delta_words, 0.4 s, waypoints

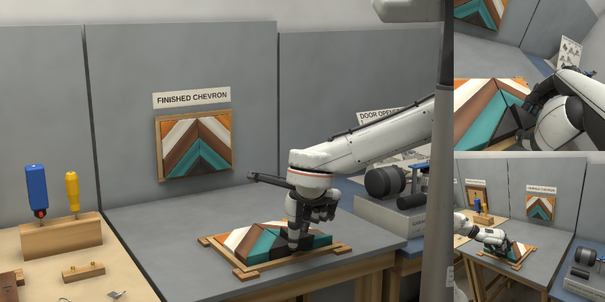R 152 471 1063, -9 96 25, 33 -21 92, 38, tips 22 35 177, 34 94 178, 9 95 178, -15 59 83, -31 58 76. Base. Camera 533, -1 24 97, 100 3 0

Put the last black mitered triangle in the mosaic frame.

R left 1 down 7 away 1 tipaway 0 close 14t501506499i499497499m500498499r500500500l501500500
